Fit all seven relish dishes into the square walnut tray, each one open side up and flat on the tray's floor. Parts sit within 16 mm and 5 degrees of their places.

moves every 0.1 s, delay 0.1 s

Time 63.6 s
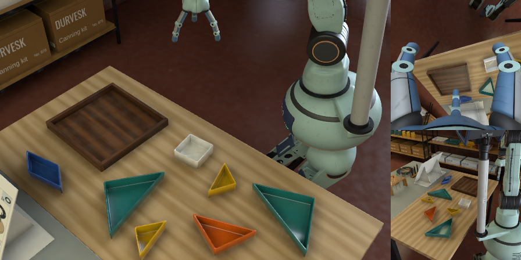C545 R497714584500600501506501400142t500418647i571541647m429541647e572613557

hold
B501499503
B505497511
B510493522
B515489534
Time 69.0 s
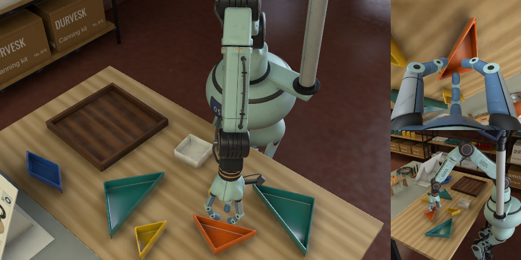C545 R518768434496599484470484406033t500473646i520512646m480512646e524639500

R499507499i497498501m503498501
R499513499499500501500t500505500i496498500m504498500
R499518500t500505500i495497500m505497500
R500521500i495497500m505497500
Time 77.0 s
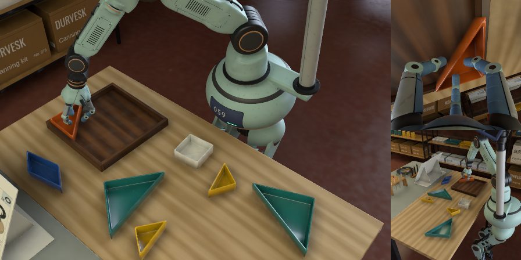C545 R392775542479598498402479495040t500470646i523513647m477513647e464648549

R494478472499529494500t500501500
R491484465498539493500
R491493465498544493500
R491498465497547493500
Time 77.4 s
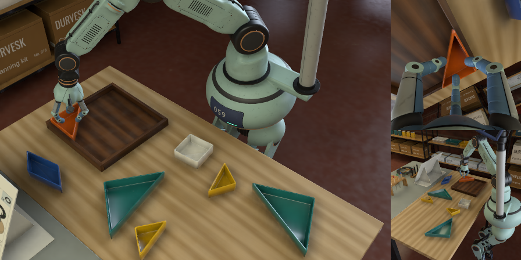C545 R390766533485599504406485532041t500471646i524514647m476514647e466648544

R492499466495548494500
R492500467493548495500
R492500468493547496500
R492501468493546497500
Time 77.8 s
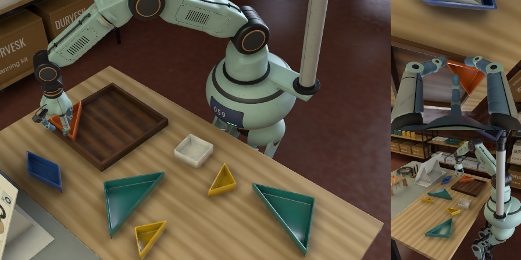C545 R387766518498600503450496586041t500471646i524514647m476514647e461659538

R493501467492546499500
R493503467492544500500
R493505467493542501500
R494508473495532501500
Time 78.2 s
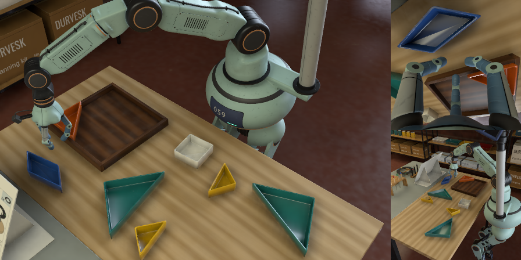C545 R384767504499600493515507599041t500471646i524514647m476514647e459666534

R496509481496520501500
R497506491498509501500
R499502497499503501500
hold
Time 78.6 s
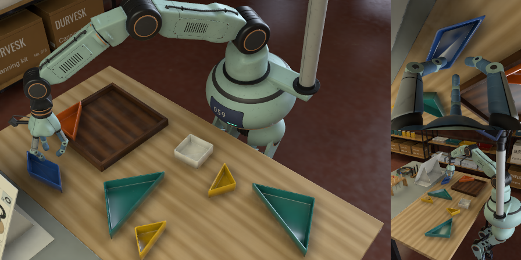C545 R382770495494599489547512588041t500471646i524514647m476514647e459669531

hold
hold
hold
R500500501
hold
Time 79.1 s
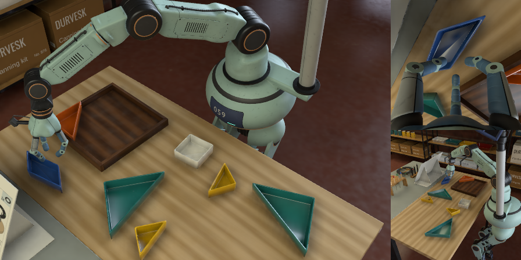C545 R382770495494599488547513587041t500471646i524514647m476514647e459669531

hold
hold
R499507501t500505500i496497500m505498500
R498514502501500500500
R498519502t500505500i496497500m505497500
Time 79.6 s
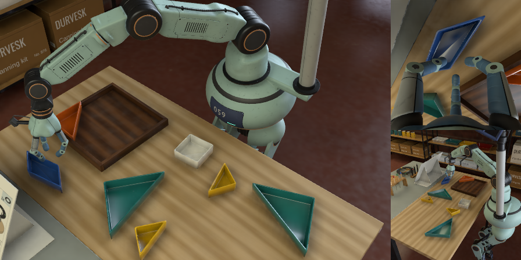C545 R382771495494599488547513587039t500472646i524514647m476514647e458670531

R499520500t500505500i495498500m505497500
R499518499t500505500i495498500m505497500
R499513499t500505500i495498500m505497500
R499507499t500505500i495497500m505497500
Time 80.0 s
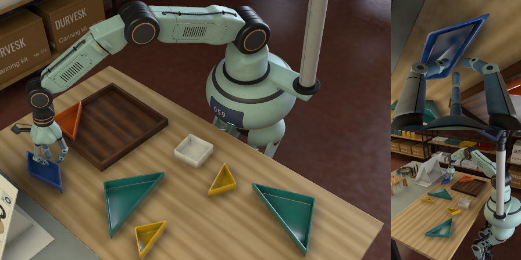C545 R381779495494599489547512587026t500479646i518511647m482510647e457675531

R499503499t500505500i496497500m505497500
Rt500505500i495497500m505497500
R500500499t500505500i495497500m505497500
R500500499t500505500i495497500m505497500
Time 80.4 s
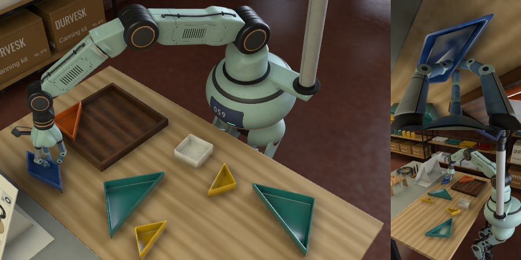C545 R381781495494599489547512587013t500485646i513508647m488507647e456677531

Rt500505500i495497499m505497499
R499501499t500499500i495497499m506496499
Ri494496499
Rt500499499
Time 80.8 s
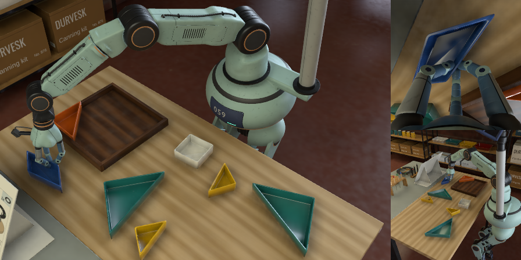C545 R381781495494599489547512587006t500488647i509506647m492506648e456677530

Rt500507497i494496496m507495495
Rt500517492i483490487m518489486
Rt500525486i474485477m527484476
R500498500t500526484i473484475m529483474
R501489501i473484476
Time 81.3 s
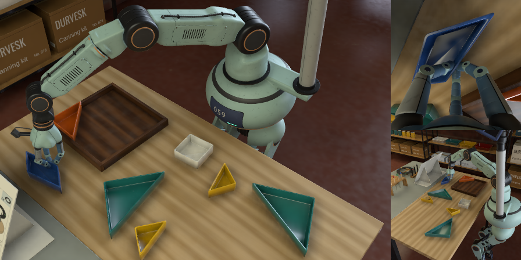C545 R381781495494599489547512587000t500489646i505504646m495504646e456678530

R501477501
R505461505500501500500t500524485
R512453512500502499500
R525461525500505500500
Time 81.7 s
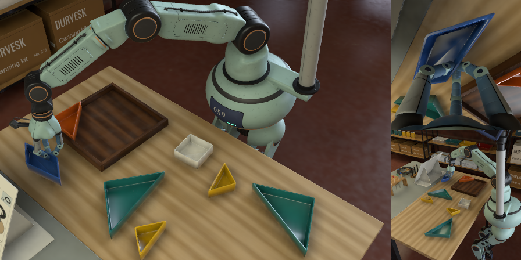C545 R383767497494599490548512587000t500489646i505504646m495504646e460665532

R539479537500508500500
R545492542500510500500
R546498544500511499500
R545504542500511499500
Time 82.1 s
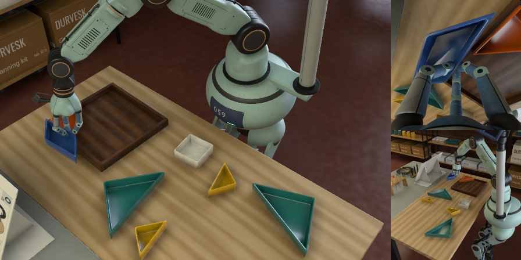C545 R398761512492599490558513580000t500489646i505504646m495504646e468648538

R541509539500510499500
R529513528501506499500
R517515517501503500500
R507510506
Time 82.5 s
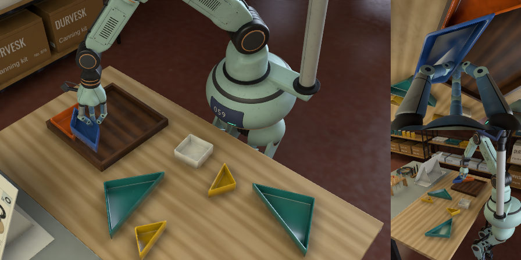C545 R413766526491599491567512573000t500489646i505504646m495504646e475637544

R502503502
hold
hold
R499501499499500499500
R499504498499500498500
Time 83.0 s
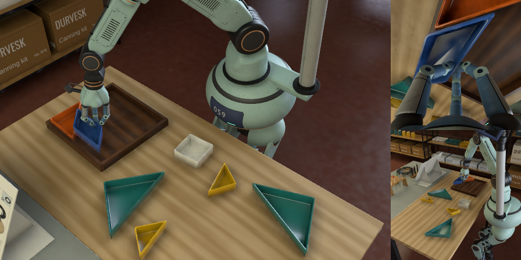C545 R414767527491599492568512573000t500489646i505504646m495504646e475638544

R499507499
R499509500
R500513500
R499515499
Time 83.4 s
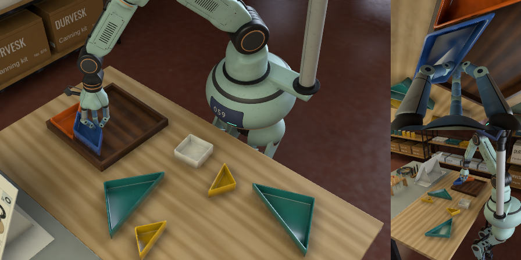C545 R414771527493599491568511573000t500489646i505504646m495504646e473640543

R498515499
R497514499
R497510499
R499507499
